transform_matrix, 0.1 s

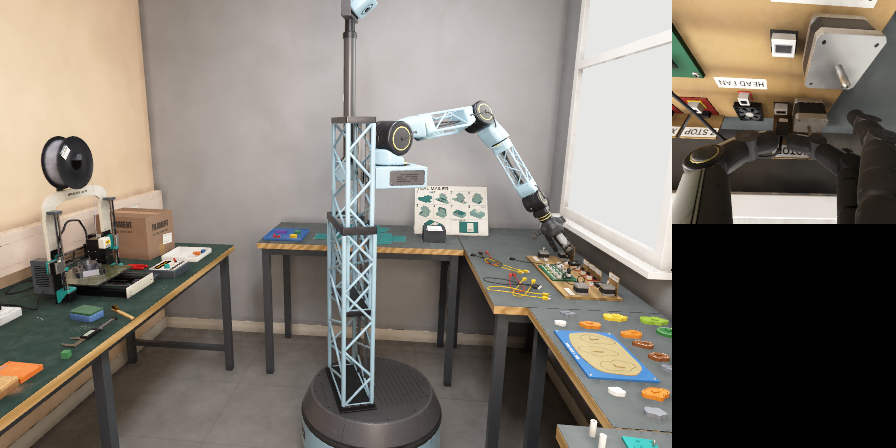R 931 25 66, 56 -18 -81, 32 95 1, 8, tips 0 -19 160, 30 91 177, 0 13 160, -30 93 177. Base. Camera -506 -1774 635, 19 96 -21, 98 -19 0
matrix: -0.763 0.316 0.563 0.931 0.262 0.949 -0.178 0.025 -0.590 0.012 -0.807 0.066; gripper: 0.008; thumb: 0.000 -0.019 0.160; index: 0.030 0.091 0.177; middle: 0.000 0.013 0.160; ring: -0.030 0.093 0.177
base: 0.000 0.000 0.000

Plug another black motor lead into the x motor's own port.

matrix: -0.763 0.325 0.559 0.931 0.258 0.946 -0.197 0.025 -0.592 -0.006 -0.806 0.065; gripper: 0.000; thumb: 0.000 -0.007 0.153; index: 0.030 0.092 0.177; middle: 0.000 -0.002 0.152; ring: -0.030 0.092 0.177
base: 0.000 0.000 -0.001
